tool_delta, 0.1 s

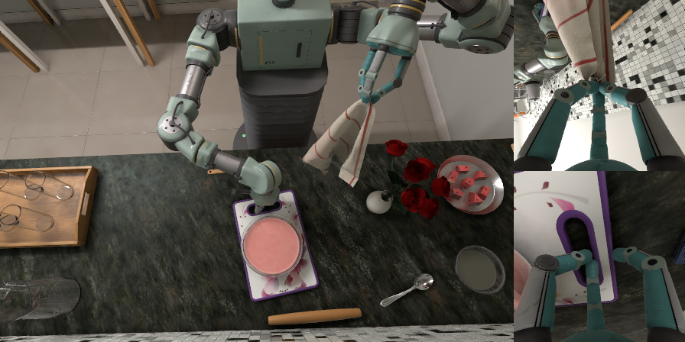R -10 971 259, 0 100 -1, 46 1 89, 23, tips 0 -20 145, 22 16 147, -8 -8 142. L 216 516 361, -29 67 -68, 95 13 -28, 0, tips 0 8 147, 8 -4 147, -7 -5 147. Base. Camera 1899, -4 93 36, 100 4 0

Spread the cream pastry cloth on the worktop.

R500500501500500500485t500500500i494493498m506509501 L500500500500500500535t500473482i467519471m533520471 B500500500
